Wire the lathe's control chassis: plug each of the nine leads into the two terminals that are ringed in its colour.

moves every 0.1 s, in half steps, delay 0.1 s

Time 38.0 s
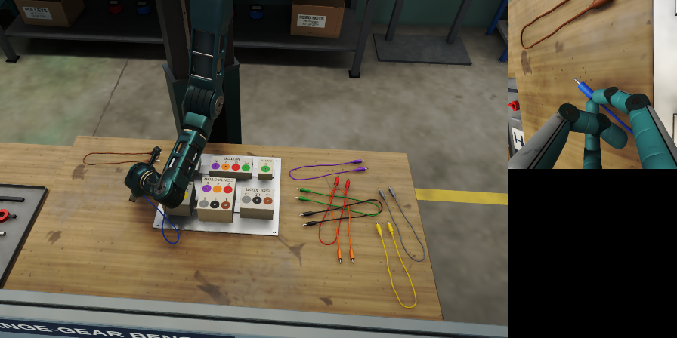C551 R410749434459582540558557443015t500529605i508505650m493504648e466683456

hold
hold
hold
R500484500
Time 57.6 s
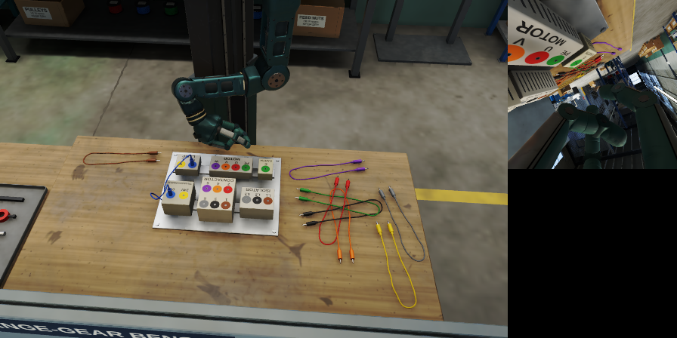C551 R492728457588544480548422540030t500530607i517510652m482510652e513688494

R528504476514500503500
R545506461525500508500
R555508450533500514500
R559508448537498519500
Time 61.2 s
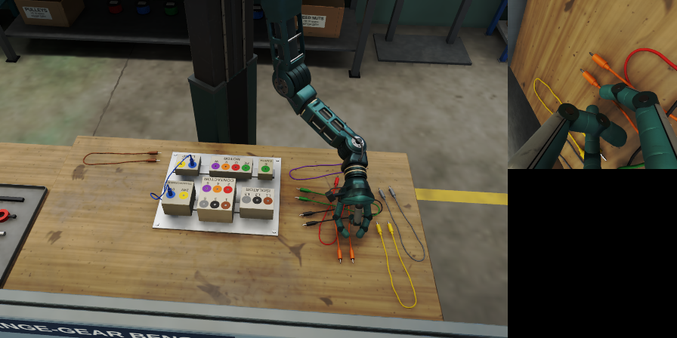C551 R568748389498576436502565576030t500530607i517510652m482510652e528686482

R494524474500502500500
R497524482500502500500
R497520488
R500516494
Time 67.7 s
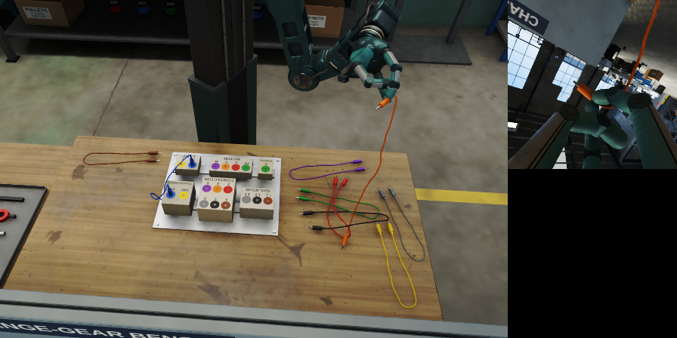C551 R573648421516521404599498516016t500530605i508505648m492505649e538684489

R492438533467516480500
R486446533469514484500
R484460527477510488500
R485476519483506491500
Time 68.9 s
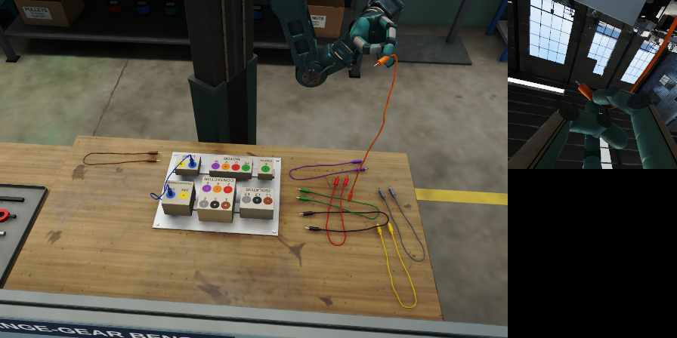C551 R569630430503489401598482504016t500530605i508505648m492505649e542683492

hold
hold
hold
hold
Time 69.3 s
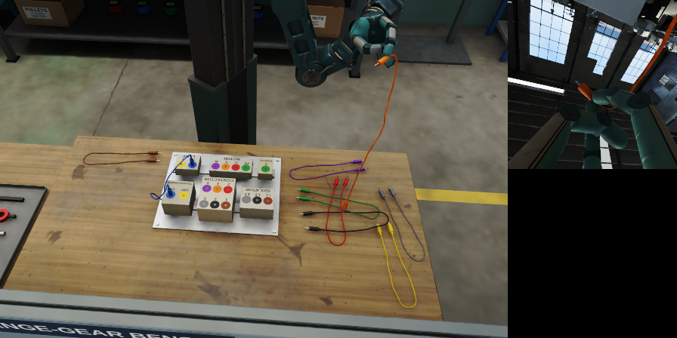C551 R569630430503489401598482504016t500530605i508505648m492505649e542683492

hold
hold
hold
hold
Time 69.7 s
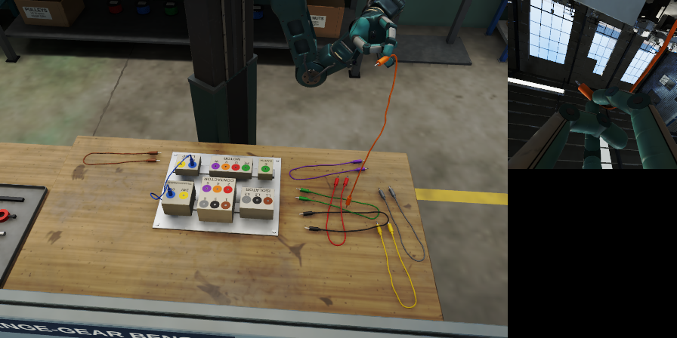C551 R569630430503489401598482504016t500530605i508505648m492505649e542683492

hold
hold
hold
hold
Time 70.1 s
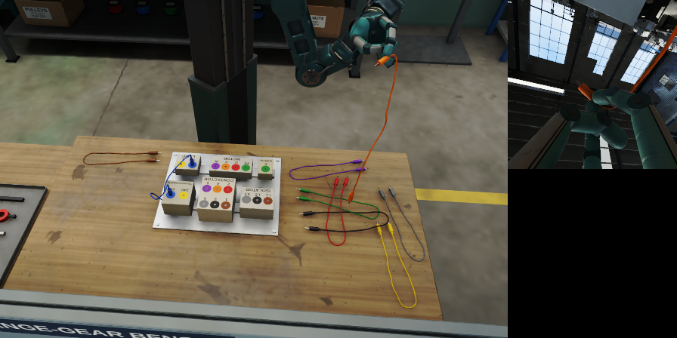C551 R569630430503489401598482504016t500529605i508505648m492505649e542683492

hold
hold
hold
hold
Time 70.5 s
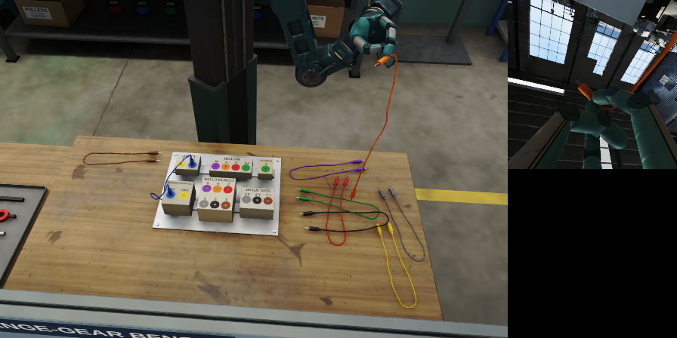C551 R569630430503489401598482505016t500530605i508505648m492505649e542683492

hold
hold
hold
hold
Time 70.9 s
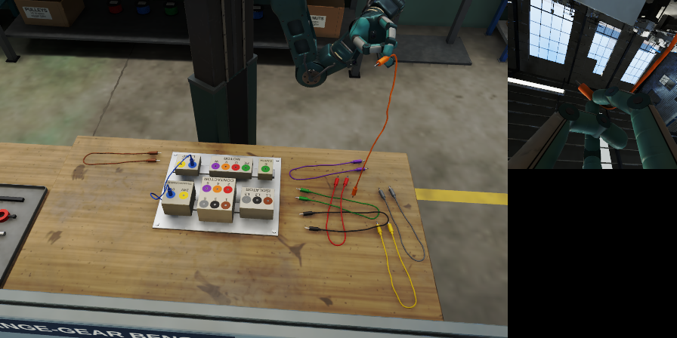C551 R569630430503489401598482505016t500530605i508505648m492505649e542683492

hold
hold
hold
hold
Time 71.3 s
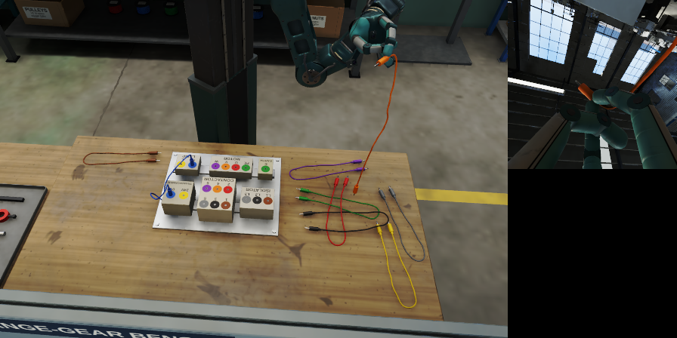C551 R569630430503489401598482505016t500530605i508505648m492505649e542683492

hold
hold
hold
hold
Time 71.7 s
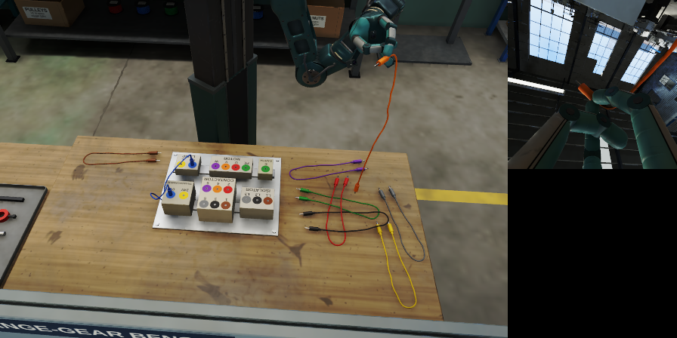C551 R569630430503489401598482505016t500530605i508505648m492505649e542683492

hold
hold
hold
hold
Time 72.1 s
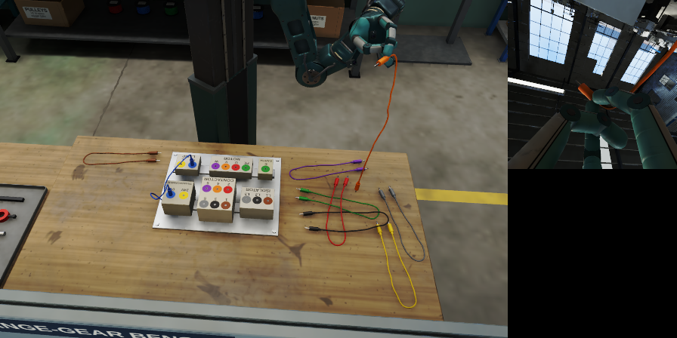C551 R569630430503489401598482504016t500529605i508505648m492505649e542683492

hold
hold
hold
hold
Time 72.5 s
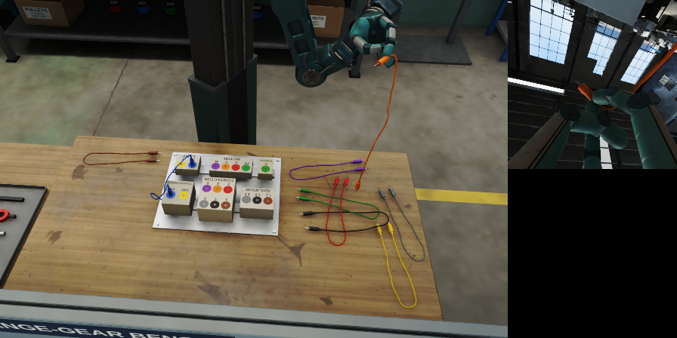C551 R569630430503489401598482505016t500530605i508505648m492505649e542683492

hold
hold
hold
hold
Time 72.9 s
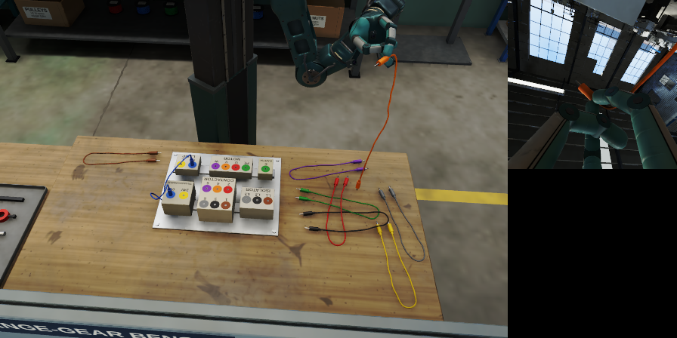C551 R569630430503489401598482505016t500530605i508505648m492505649e542683492

hold
hold
hold
hold
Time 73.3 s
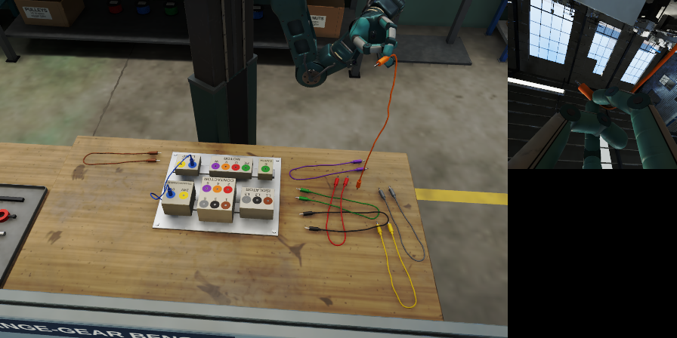C551 R569630430503489401598482505016t500530605i508505648m492505649e542683492

hold
hold
hold
hold
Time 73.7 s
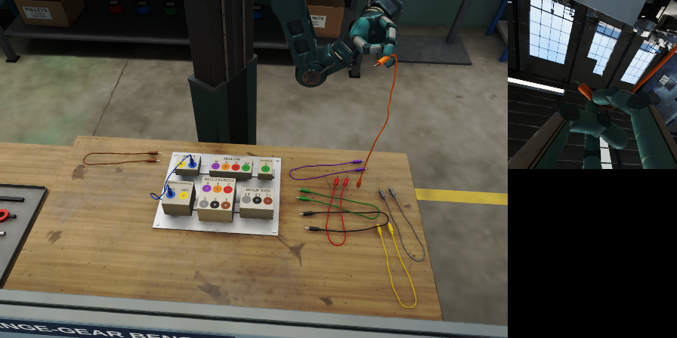C551 R569630430503489401598482505016t500530605i508505648m492505649e542683492

hold
hold
hold
R493504482498500498500
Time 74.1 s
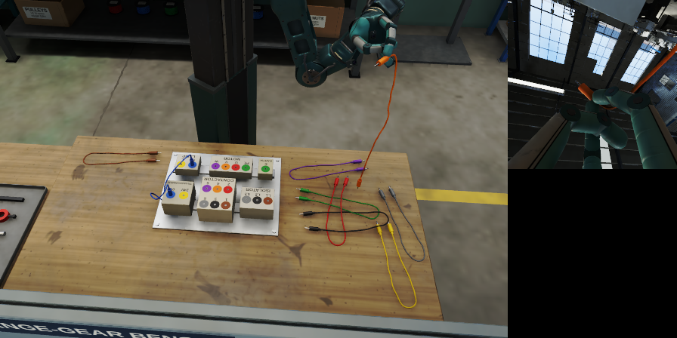C551 R569630430503489401598482505016t500530605i508505648m492505649e542683492

R485506461
R475510432498500494500
R468512408495500488500
R460516390493500482500
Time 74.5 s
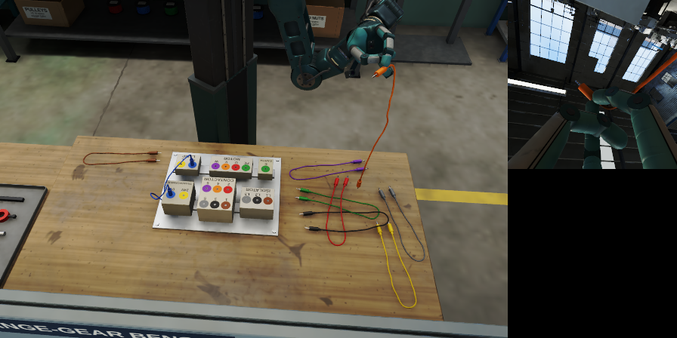C551 R565632420502487401598479505016t500530605i508505648m492505649e539684489

R458518385491502481500
R454522387490502477500
R449526393492504474500
R432540416494506470500
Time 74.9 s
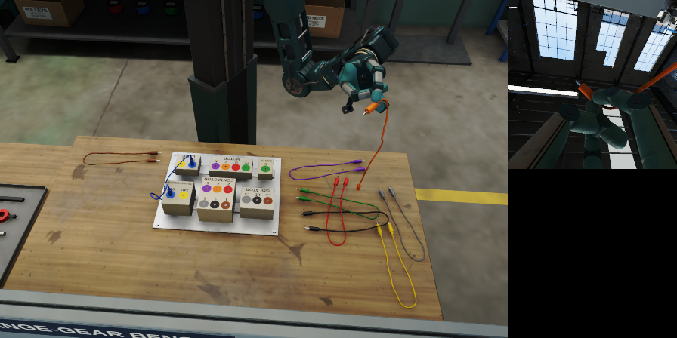C551 R556635396499481402593465506016t500530605i508505648m492505649e534685482

R418554445494508466500
R409566488495510462500
R407570522495514460500
R413570548495518458500
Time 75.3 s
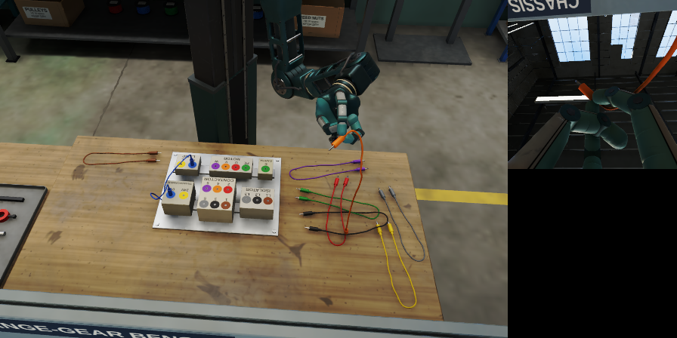C551 R539647387487478403582443502016t500530605i508505648m492505649e526686483

R420568564495522454500
R427566571497528452500
R433564573494532448500
R443566568490534443500
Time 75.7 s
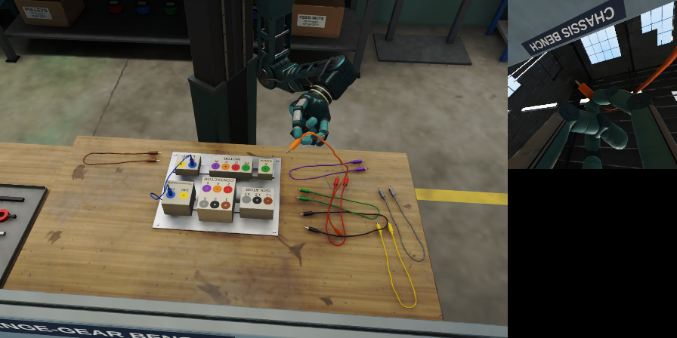C551 R522662401464483408558419492016t500530605i508505648m492505649e515688495

R454570559484534439500
R469570542478534437500
R478570528476536436500
R476570524478540437500
